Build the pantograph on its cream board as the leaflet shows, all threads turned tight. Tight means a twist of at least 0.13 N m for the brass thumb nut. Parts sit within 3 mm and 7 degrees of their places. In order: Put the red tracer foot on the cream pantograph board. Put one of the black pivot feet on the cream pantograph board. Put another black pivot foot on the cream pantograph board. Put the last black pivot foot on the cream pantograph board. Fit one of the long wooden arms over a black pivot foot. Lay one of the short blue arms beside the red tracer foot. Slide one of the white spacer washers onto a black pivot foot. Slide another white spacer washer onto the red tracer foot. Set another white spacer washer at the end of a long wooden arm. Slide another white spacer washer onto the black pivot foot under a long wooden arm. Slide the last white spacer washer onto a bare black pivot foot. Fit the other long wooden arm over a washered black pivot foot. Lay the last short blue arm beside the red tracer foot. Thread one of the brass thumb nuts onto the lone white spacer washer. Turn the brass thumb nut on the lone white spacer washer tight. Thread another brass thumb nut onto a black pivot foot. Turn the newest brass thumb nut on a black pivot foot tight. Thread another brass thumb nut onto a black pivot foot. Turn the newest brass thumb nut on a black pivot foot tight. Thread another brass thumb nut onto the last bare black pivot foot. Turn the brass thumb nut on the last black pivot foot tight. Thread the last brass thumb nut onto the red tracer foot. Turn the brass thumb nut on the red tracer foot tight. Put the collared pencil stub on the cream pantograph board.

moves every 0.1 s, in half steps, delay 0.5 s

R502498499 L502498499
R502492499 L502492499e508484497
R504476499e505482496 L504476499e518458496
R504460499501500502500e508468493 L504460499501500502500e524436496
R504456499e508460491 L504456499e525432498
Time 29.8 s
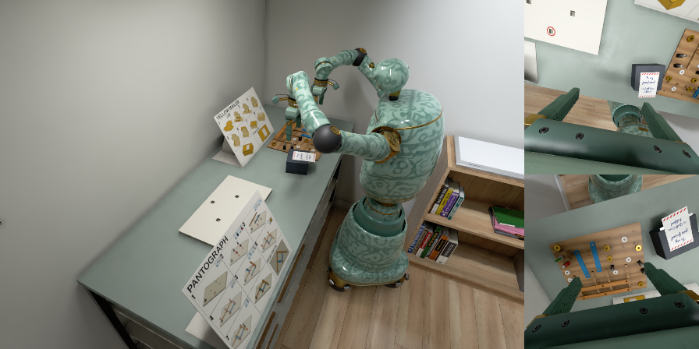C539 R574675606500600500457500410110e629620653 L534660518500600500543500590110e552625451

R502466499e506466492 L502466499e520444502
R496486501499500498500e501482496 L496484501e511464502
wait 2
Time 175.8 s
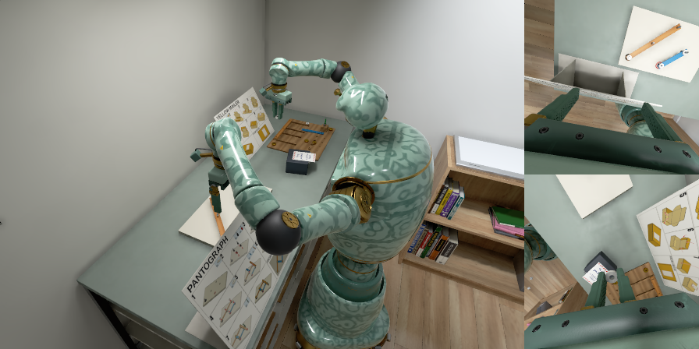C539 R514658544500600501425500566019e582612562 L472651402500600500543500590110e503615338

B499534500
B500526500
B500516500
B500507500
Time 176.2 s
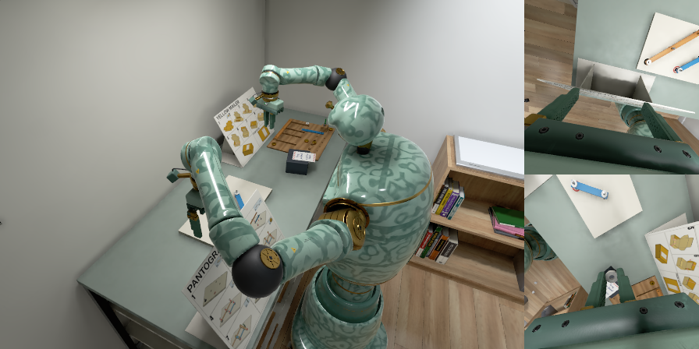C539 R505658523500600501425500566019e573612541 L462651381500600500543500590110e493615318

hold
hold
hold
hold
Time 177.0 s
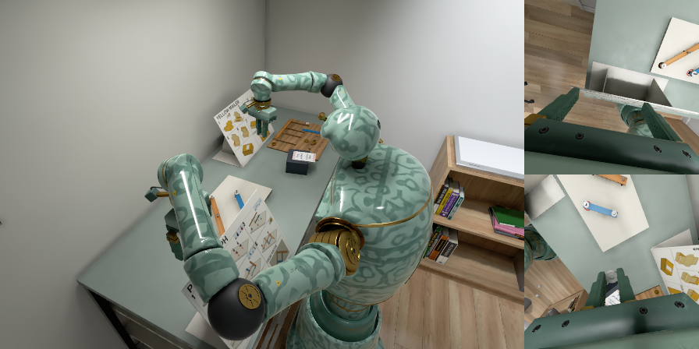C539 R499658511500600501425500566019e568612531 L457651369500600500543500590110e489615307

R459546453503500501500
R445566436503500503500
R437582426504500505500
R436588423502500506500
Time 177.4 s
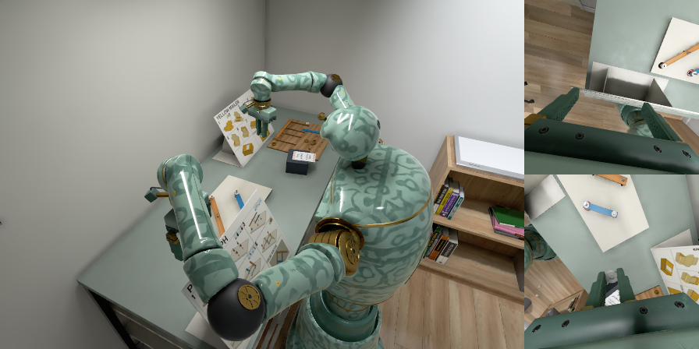C539 R499658511500600501425500566019e568612531 L457651369500600500543500590110e489615307

R434588423502500506500
R434588425502500506500
R434588423502500506500
R436588423502500506500
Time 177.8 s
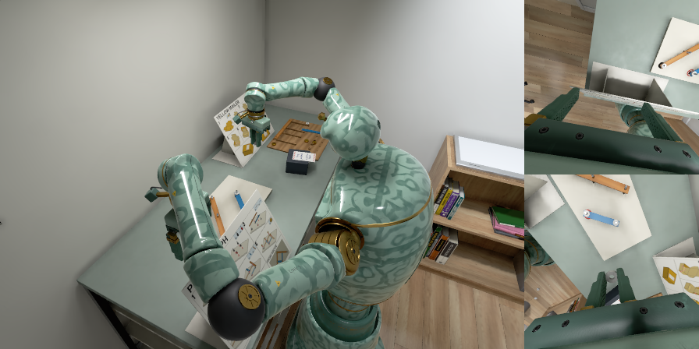C539 R490670500499600503425498566019e555617527 L457651369500600500543500590110e489615307

R434588423504500505500
R434588423504500505500
R434584425502500506500
R438578430502500506500
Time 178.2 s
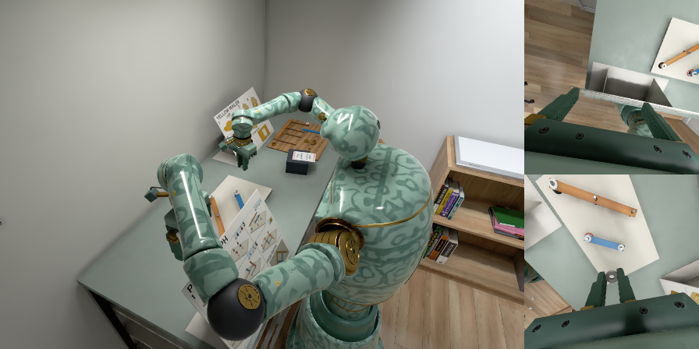C539 R476688484497600504425495566019e538627517 L456651369500600500543500590110e489615307

R452560447502500506500
R468540462
R483518482501500504500
hold
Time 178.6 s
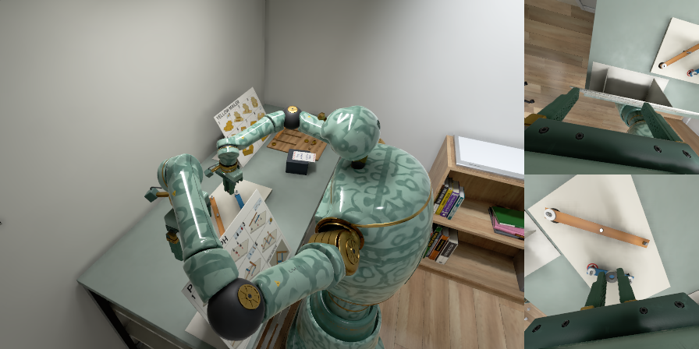C539 R463707468495600506425492566019e524639500 L456651369500600500543500590110e489615307

hold
hold
hold
R501504502
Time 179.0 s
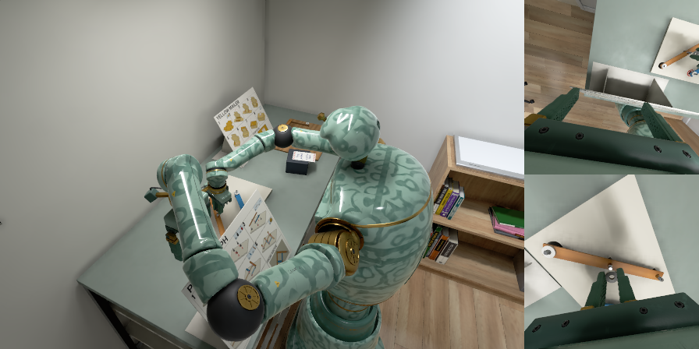C539 R454718457492599507425489566019e519647488 L456651369500600500543500590110e489615307

R501510504
R501514502
R500512500
R502510499
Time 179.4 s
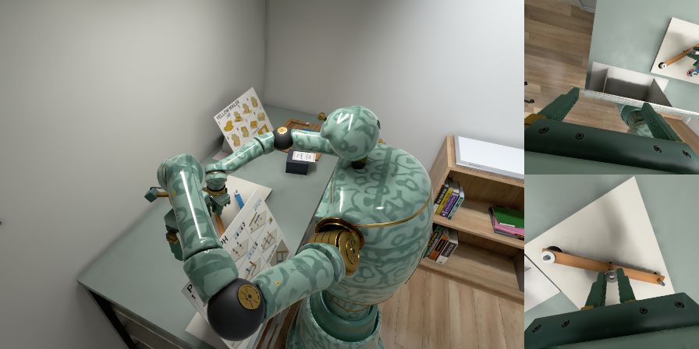C539 R454718457492599508425489566019e519647488 L456651369500600500543500590110e489615307

R504510499
R502510499
R502510499
R502506499
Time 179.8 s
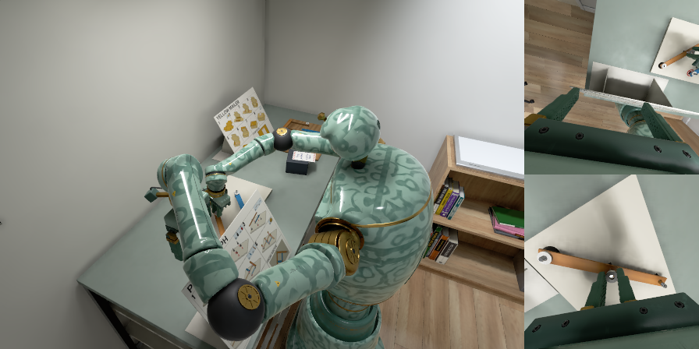C539 R453721457492599508425489566019e519648488 L456651369500600500543500590110e489615307

R502504499
hold
hold
hold
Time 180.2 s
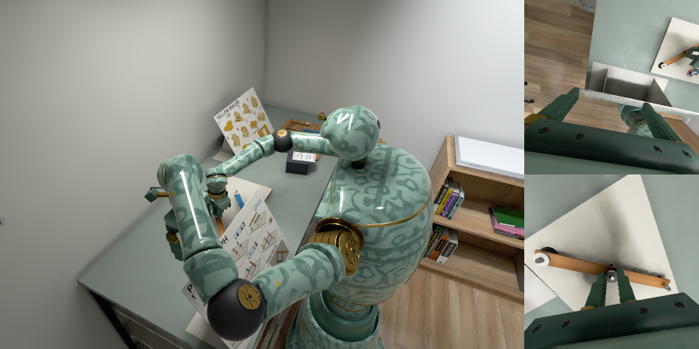C539 R454723457492599508425489566019e519650488 L456651369500600500543500590110e489615307

R500504500490500491500
R500510500484500484510
R500508500489500487500
hold
hold
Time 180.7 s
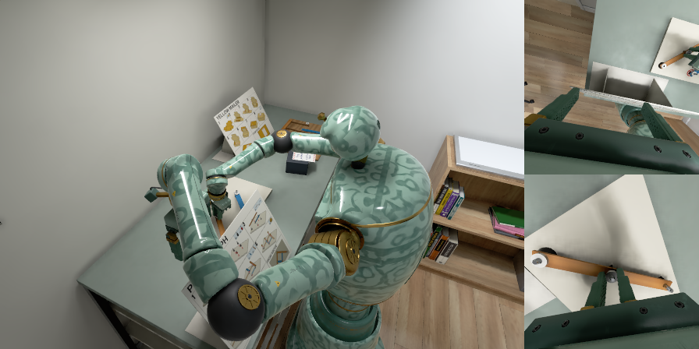C539 R454724457492599508425489566019e519650488 L456651369500600500543500590110e489615307

R502498499
R502486499
R503468503
R513436514498504501500
